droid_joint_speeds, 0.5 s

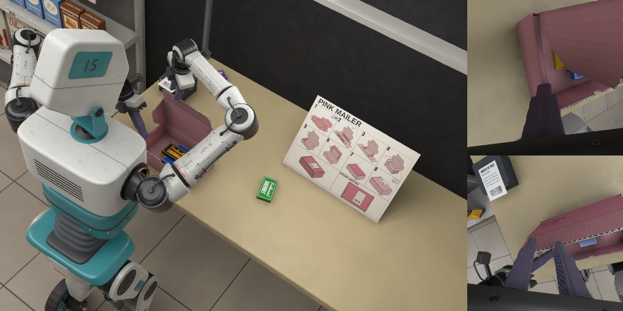R joints 117 23 -95 93 -70 78 -75, 473 -10 308, 18 23 -96, -54 -79 -29, 30. L joints 95 46 -111 110 -74 49 -131, 407 80 85, -4 -48 -88, -9 -87 48, 0. Torso joints 367. Base. Camera -643 -747 1635, 58 25 -77, 52 -85 11

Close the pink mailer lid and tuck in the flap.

[0.08, 0.08, -0.12, 0.60, -0.29, -0.24, 0.49, 0.77, 0.00, 0.00, 0.00, 0.01, -0.01, 0.00, 0.01, 1.00, 0.002, 0.000, 0.000, 0.000]
